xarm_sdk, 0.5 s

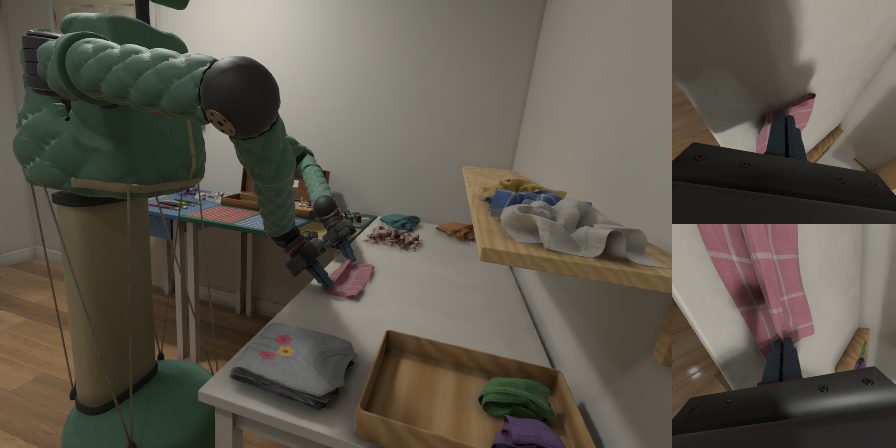R 648 21 802, 75 -1 -67, 67 -1 75, 2. L 652 239 805, 63 -35 -70, 71 -13 70, 2. Base. Camera 931 -849 1213, -29 92 -25, 94 32 8
right.set_servo_cartesian([648.0, 21.4, 801.8, 131.7, 0.0, 89.2])
right.set_gripper_position(15)
left.set_servo_cartesian([652.1, 238.8, 804.7, 134.9, 9.8, 70.2])
left.set_gripper_position(15)
base.move(0.0, 0.0, 0.0)

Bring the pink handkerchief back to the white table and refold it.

right.set_servo_cartesian([648.2, 21.9, 803.2, 131.9, 0.1, 88.7])
right.set_gripper_position(76)
left.set_servo_cartesian([651.9, 240.6, 805.9, 135.1, 10.5, 70.2])
left.set_gripper_position(76)
